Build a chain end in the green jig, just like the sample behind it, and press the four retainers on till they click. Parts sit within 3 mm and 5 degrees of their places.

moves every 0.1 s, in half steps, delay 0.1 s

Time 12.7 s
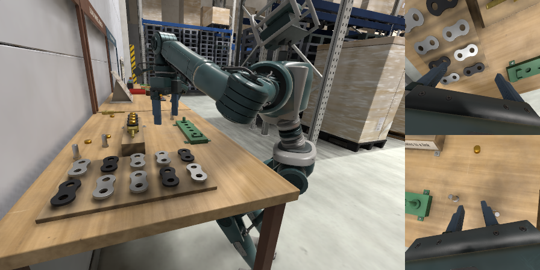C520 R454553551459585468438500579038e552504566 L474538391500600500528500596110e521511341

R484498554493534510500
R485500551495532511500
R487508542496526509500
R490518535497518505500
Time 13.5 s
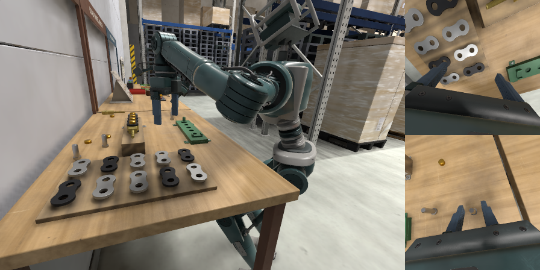C520 R450557567442579480468500595038e556507570 L474538391500600500528500596110e521511341

hold
hold
hold
R502514492
R500526485
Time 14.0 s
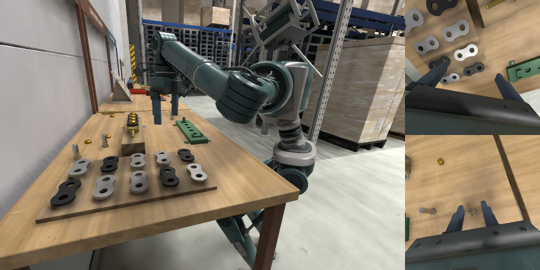C520 R449558567442579480467500595038e556507570 L474538391500600500528500596110e521511341

R501532487
R501530494
R501530498
R498530499
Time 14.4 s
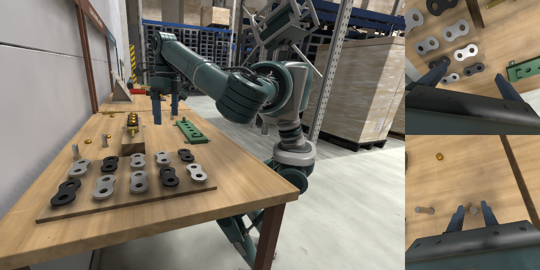C520 R450565565442579480467500595038e556511570 L474538391500600500528500596110e521511341

R498528499
R500522500
R500514500
R500504500
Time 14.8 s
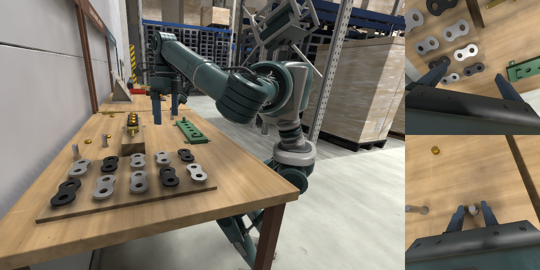C520 R450571565442579480467500594038e555514569 L474538391500600500528500596110e521511341

hold
R500498500502500501461
hold
hold
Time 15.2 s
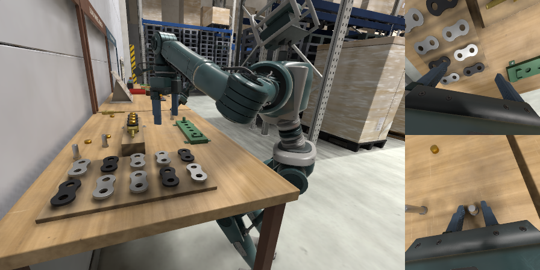C520 R450571565442579480467500594034e555513569 L474538391500600500528500596110e521511341

hold
hold
hold
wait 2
R500480500
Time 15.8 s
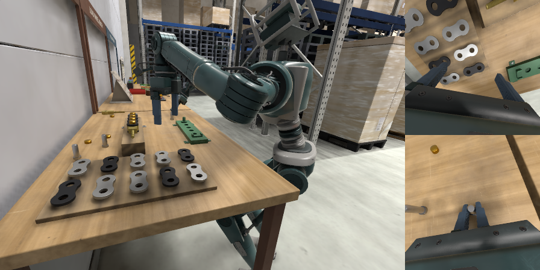C520 R450571565442579480467499594016e555513569 L474538391500600500528500596110e521511341

R501456498
R505432489
R513420473
R523428447498496499500
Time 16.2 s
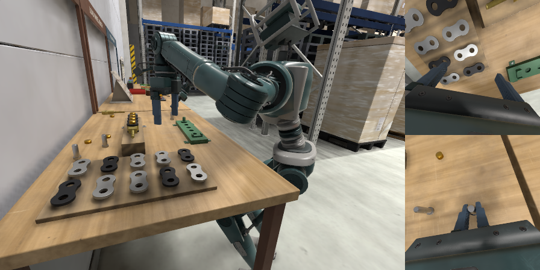C520 R450562564442579481467499594016e556509570 L474538391500600500528500596110e521511341

R532448422498490499500
R537476407500488500500e520460509
R538494399500488500500e514468504
R541502398500488500500e507472499
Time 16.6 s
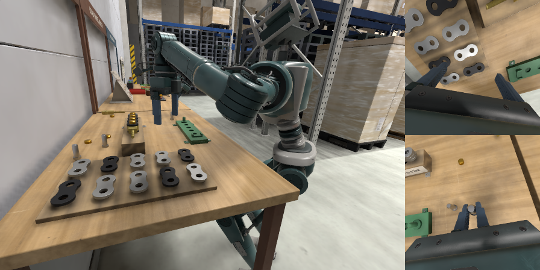C520 R456551548443579477462499593016e561499573 L474537391500600500528500596110e521511341

R541504398498488499500
R541504398498488499500
R539504397500488500500
R539504397500488500500
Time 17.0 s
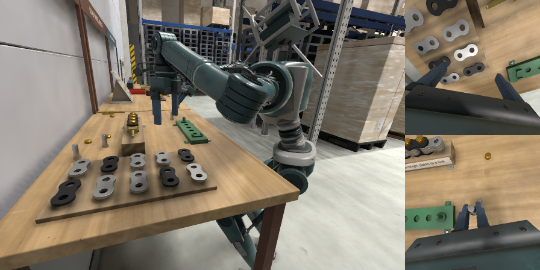C520 R466551523446579471453500588016e561492571 L474538391500600500528500596110e521511341

R541504398500488500500
R541504398500490500500
R541504398500490500500e475474464
R541504398498488499500e473474459
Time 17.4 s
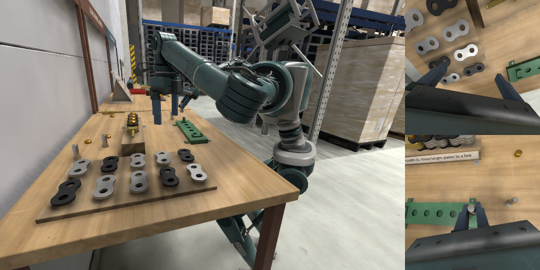C520 R475552500448579467446500584016e556486564 L474538391500600500528500596110e521511341

R540504400498488499500
R540504400500488500500
R541504398500488500500
R541504398500490500500
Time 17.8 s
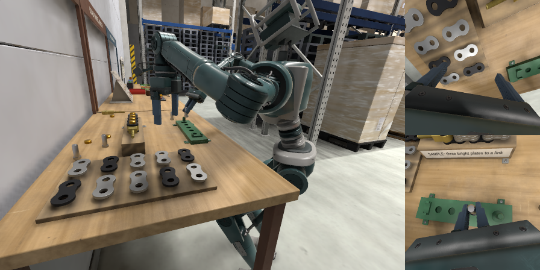C520 R483553477452579462439500579016e549482554 L474538391500600500528500596110e521511341

R540506400500490500500
R534516412498490499500e469500444
R528528431498492499500
R515536463
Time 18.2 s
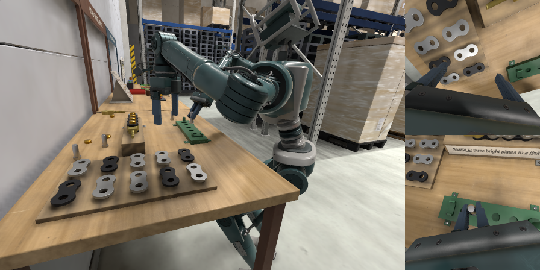C520 R491556456455579459433500574016e542482542 L474537391500600500528500596110e521511341

R506534487500498500500
R501518498 L500500500
hold
R500500500
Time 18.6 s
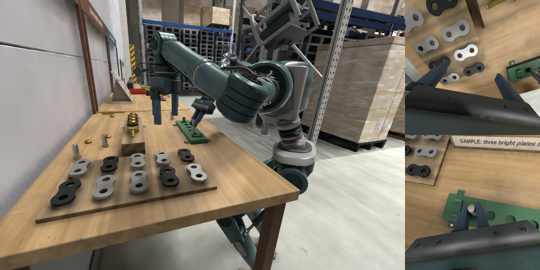C520 R493562453455579458432501573016e540485540 L474538391500600500528500596110e521511341

hold
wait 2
R504508495499500502500
R507516490
R506518492
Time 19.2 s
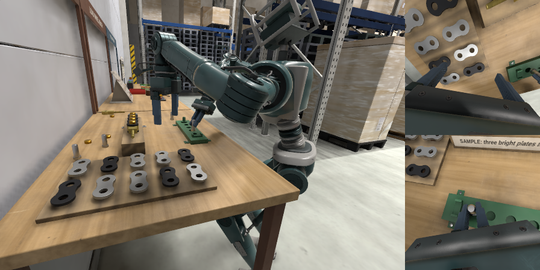C520 R493563452455578458432500573016e539487540 L474538391500600500528500596110e521511341

R502518496
R500518500e496508494
R500516500
R500508500500502500500
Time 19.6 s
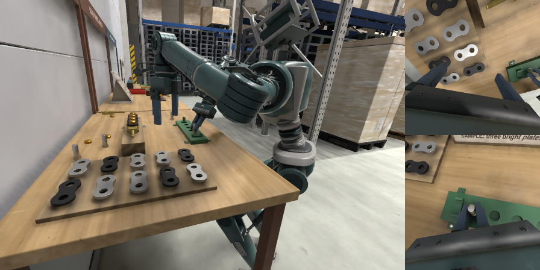C520 R494567451455579458432500573016e538489539 L474538391500600500528500596110e521511341

hold
R500506500502500501500
hold
hold
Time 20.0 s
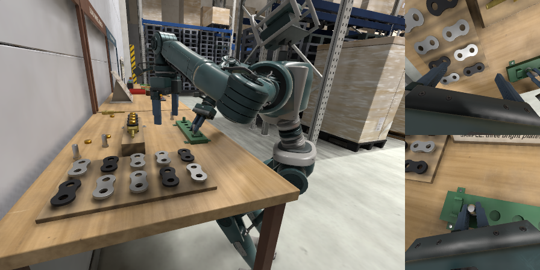C520 R494567451454578458432500574016e538489539 L474538391500600500528500596110e521511341

R500506500501500498522
hold
hold
R500500500
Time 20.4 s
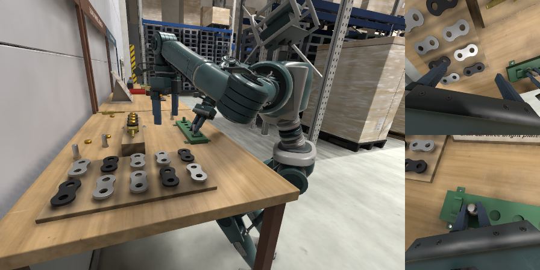C520 R494568451455579458432500574025e538490539 L474538391500600500528500596110e521512341

hold
hold
R500496500
R500482500
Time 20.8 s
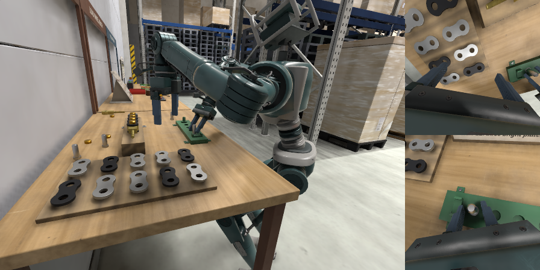C520 R494567451455579458432500574038e538489539 L474538391500600500528500596110e521512341

R500462500
R497442505e519456507
R492432516e526450514
R477448545501500498500e529468533
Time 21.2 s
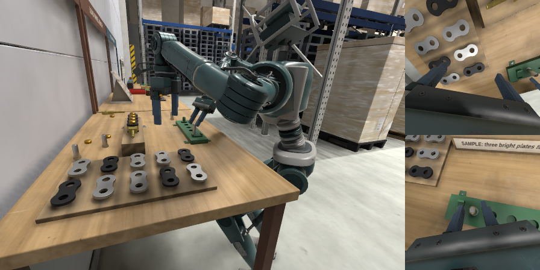C520 R493558453454579458432500574038e541484539 L474538391500600500528500596110e521512341

R462474573502500496500e526492549
R454492589503500497500
R453498591503500497500
R453498591504500495500
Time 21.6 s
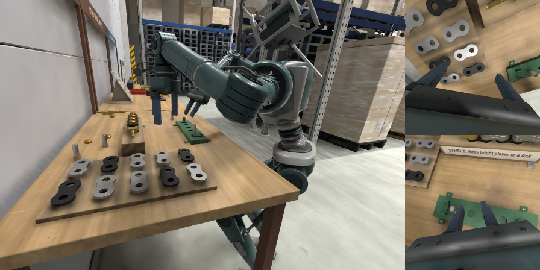C520 R484552471456581460432500574038e548482552 L474538391500600500528500596110e521511341

R453498591
R454498589503498497500
R454498589503498497500
R454498589504500495500
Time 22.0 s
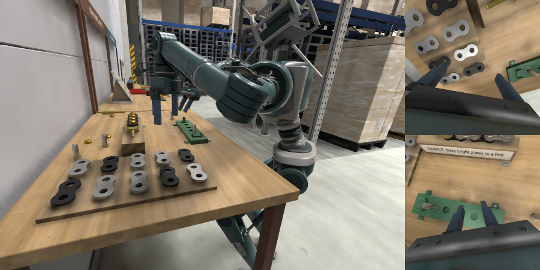C520 R474552491459583461432500573038e551490561 L474538391500600500528500596110e521511341

R453498591
R453498591503500497500
R454498589505500498500
R454498589505500498500
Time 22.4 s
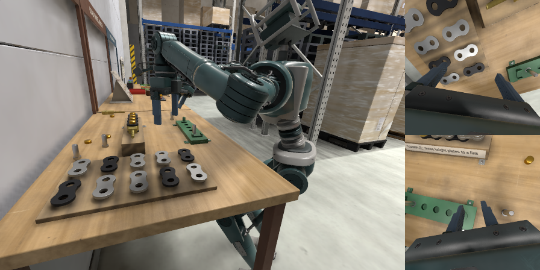C520 R465552509461585463432501573038e552495564 L474538391500600500528500596110e521511341

R455500587504500495500
R463510575
R470522559503500499500
R481528535503500499500
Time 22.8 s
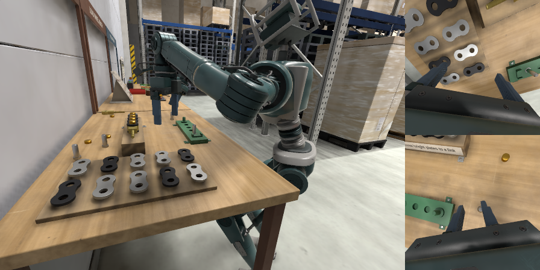C520 R456554528464586465432501573038e549502562 L474538391500600500528500596110e521511341

R491528514
R497518503
hold
R500500500
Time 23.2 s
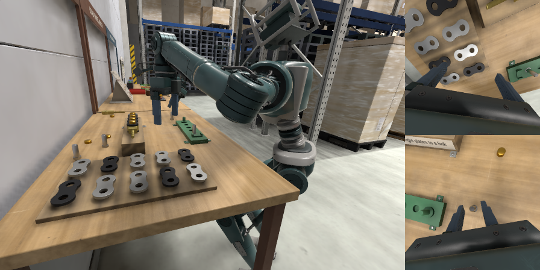C520 R455558530464587466432500573038e548504562 L474538391500600500528500596110e521511341

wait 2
R502512496
R503526495
R503532495
R501530498
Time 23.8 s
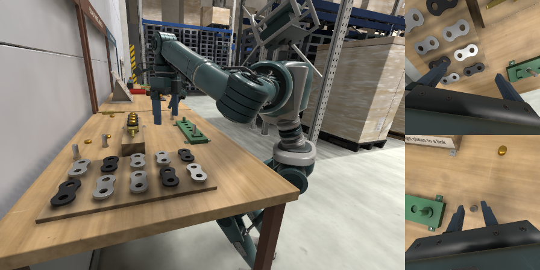C520 R455562529464587466432500573038e548506562 L474538391500600500528500596110e521511341

R500530500
R500530500
R500526500
R500522500
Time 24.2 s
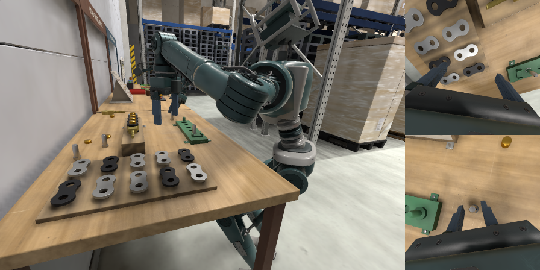C520 R455567529464587466432500573038e548509562 L474538391500600500528500596110e521511341

R502514501
hold
hold
R500498500500500500462
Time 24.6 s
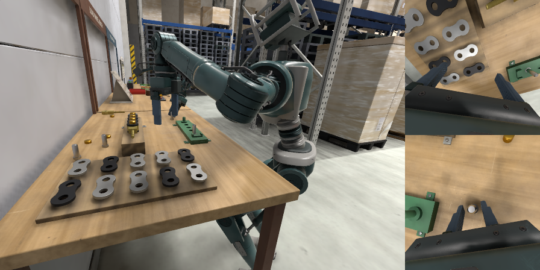C520 R455570529464587466432500573038e548510562 L474538391500600500528500596110e521511341

hold
hold
hold
hold
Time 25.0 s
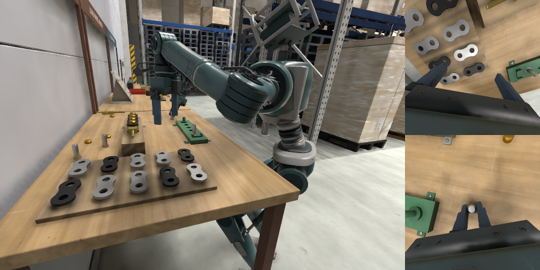C520 R455570529464587466432500573017e548510562 L474538391500600500528500596110e521511341

hold
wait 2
R498484499e503484499
R498466495
R499456473
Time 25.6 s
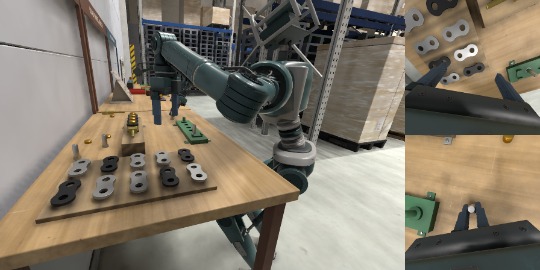C520 R455568529464587466432500573016e548508562 L474538391500600500528500596110e521511341

R502458448
R502470424
R503482409
R512488404
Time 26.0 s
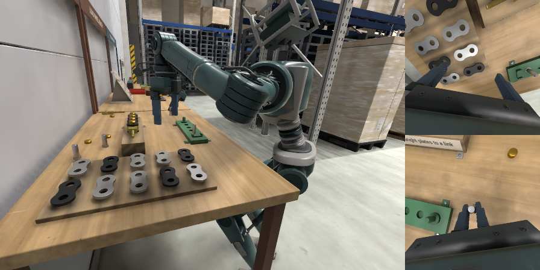C520 R455561518464587466432500573016e547503559 L474538391500600500528500596110e521511341

R521490406
R535490410
R546490415
R553490419e502458486
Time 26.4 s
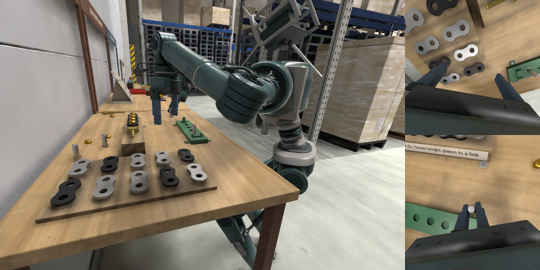C520 R460559498464587466432500573016e544498554 L474538391500600500528500596110e521511341

R560492424
R567492427
R570492431
R571492434
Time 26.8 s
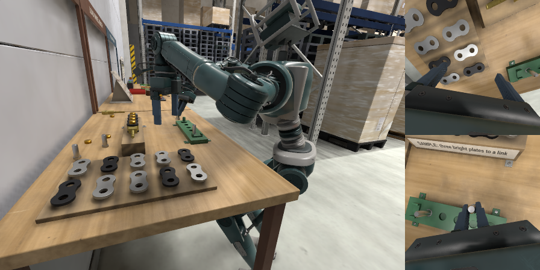C520 R473557481464587466432500573016e544489550 L474538391500600500528500596110e521511341

R567496436
R557512445
R544526458
R524530478
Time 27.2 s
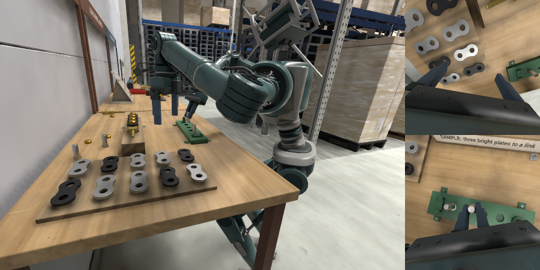C520 R488558466464587466432500573016e544481543 L474538391500600500528500596110e521511341

R508528493e493500486
R503518499e497500492
hold
hold
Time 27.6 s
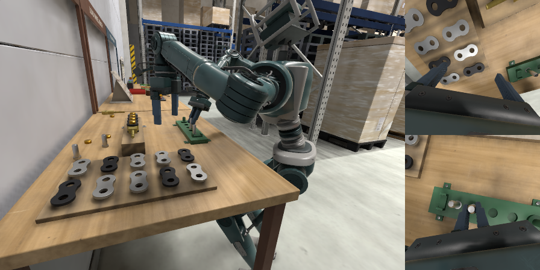C520 R490563464464587466432500573016e543481541 L474538391500600500528500596110e521512341

hold
hold
R497508501499500502500
R499516502
R500518500499500502500
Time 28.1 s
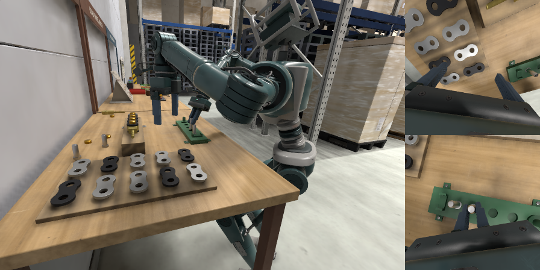C520 R490564464463586466432500573016e542481541 L474538391500600500528500596110e521512341

R500514500
R500514500
R498516499
hold
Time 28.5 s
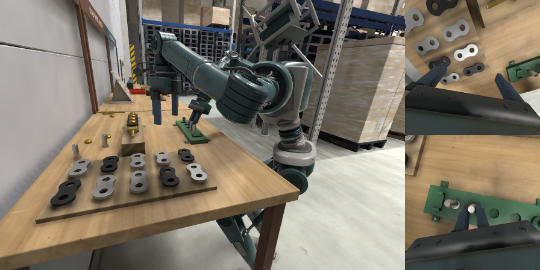C520 R490567464463586466432500573016e542482541 L474538391500600500528500596110e521512341

hold
hold
R500508500500502500522 L482502505501504503460
R500504500 L464504512503512508460
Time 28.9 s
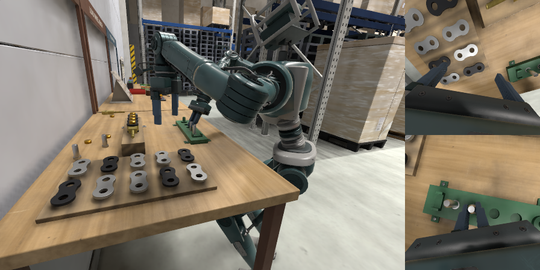C520 R490567464463586465432500573016e542483541 L474538391500600500529500596110e521512341

R500488500 L443508518504518511460
R499460502 L429508524505524513460
R507436510 L418508528508528517460
R515426520 L413508530509530519460
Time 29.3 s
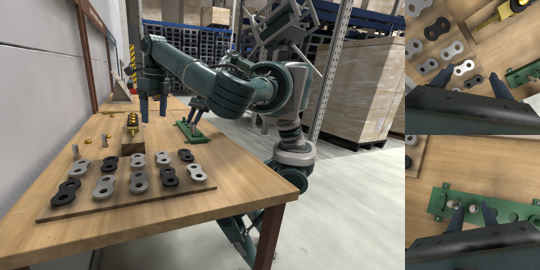C520 R490559465462586466432500574038e544479543 L458540397491599506546499589073e514510345

R528446544503512497500e539456529 L411508531511530518465
R542474566506524492500e546452530 L412508532511530518500
R551488581507530490500 L412508532511530518500
R558490589507530490500 L411508534512530517500e463490531
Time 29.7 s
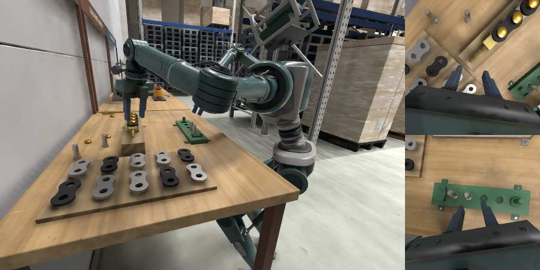C520 R497552475462588473442500581038e551472548 L441541403482597515563500578042e508509349

R561490592504530491500 L411508534515532516500e460490534
R561490592504530491500 L412506532515532516500e461494537
R561490592505528489500 L417506532516530514500
R561488592505528489500e577488549 L424506531516530514500
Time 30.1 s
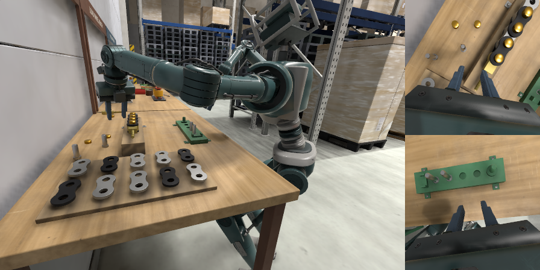C520 R513549498463592486464500593038e571465562 L420543411478592532581499558038e497507359

R560490594503530488500e582492547 L437510526516528512500
R561490592503530488500 L451520519515524509500
R561490592503530488500 L459540516508516506500
R563488593501530487500 L463556514503506503500
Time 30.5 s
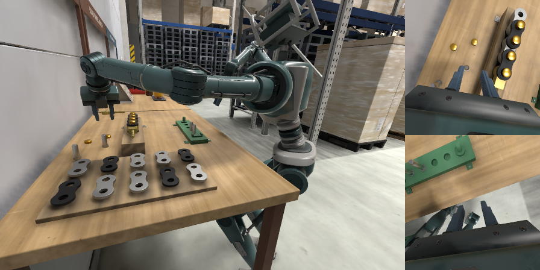C520 R525546515468595494483500598038e585464570 L409547416479587545590499543038e492508366

R563488593501528487500 L476552509
R562490590501528487500e591566551 L492538503
R564490589501530487500e590582548 L500518500
R563490593500530487500e591584536 L500506500
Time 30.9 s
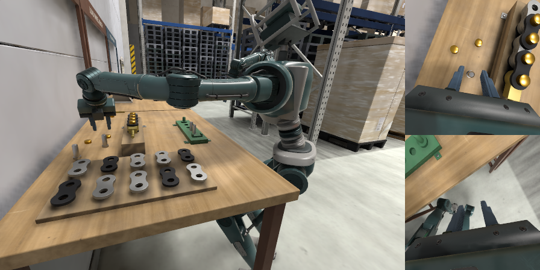C520 R540543537477597501507500600038e611479583 L405557417479587545591500542038e489512370

R563488593499530488500e589582522
R563488591499530488500
R563488591499530488500
R563490591497530488500
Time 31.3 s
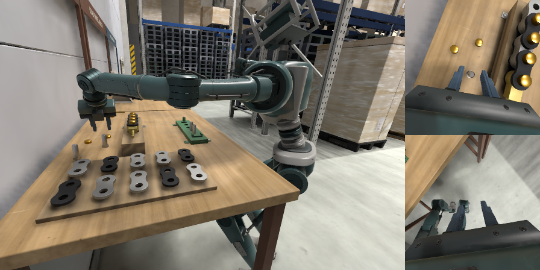C520 R554541556485599504529501596038e630497585 L405557417479587545591500542038e489512370

R563488591497530488500
R563488591497530488500
R563488591497530488500
R561488588496528489500
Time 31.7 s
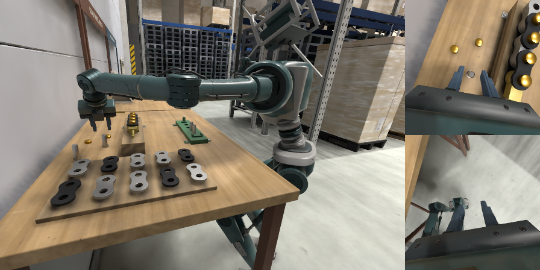C520 R568538576494600503550501587038e641511583 L405557417479587545591500542038e489512370

R551492570495526491500
R537496553495524491500
R528500539499514493500e513500495
R520504529e513498495
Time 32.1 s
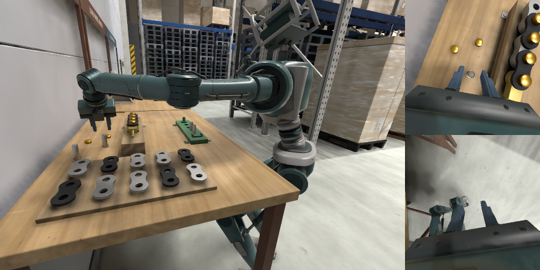C520 R577537588500600500563500578038e645515581 L405557417479587545591500542038e489511370

R512506517e509500495
R504502506500500500500
hold
hold
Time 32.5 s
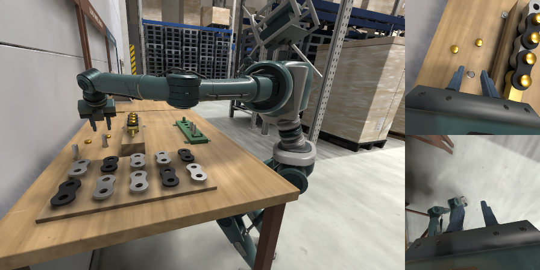C520 R579537590500600500563500577038e646515580 L405557417479587545591500542038e489512370

L500514500
L503526499
L503530499
L501528498
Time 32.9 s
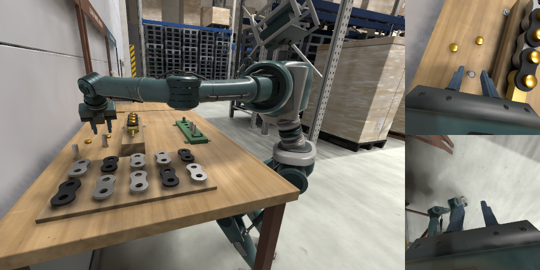C520 R579537590500600500563500577038e646515580 L406562417479587545591500542038e489513370

L500530500
L500528500
L500526500
L500522500
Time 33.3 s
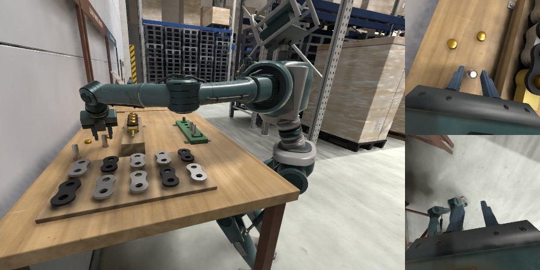C520 R579537590500600500563500577038e646515580 L406568417479587545591500542038e489515370

L500512500
L500504500
hold
L500500500500498500462
hold
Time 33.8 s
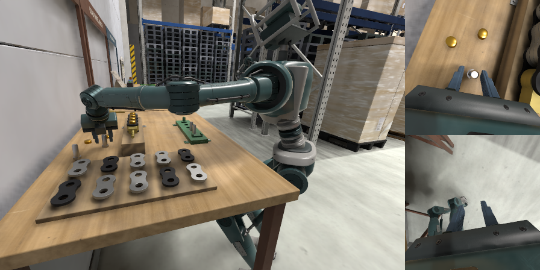C520 R579537590500600500563500577038e646515580 L406570417479587545591500542038e489516370

L500500500500500500500
hold
hold
hold
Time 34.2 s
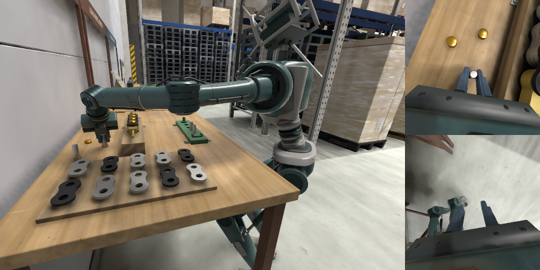C520 R579537590500600500563500577038e646515580 L406570417479587545590500543017e489516370

hold
hold
L500480500
L502460501
L503436503
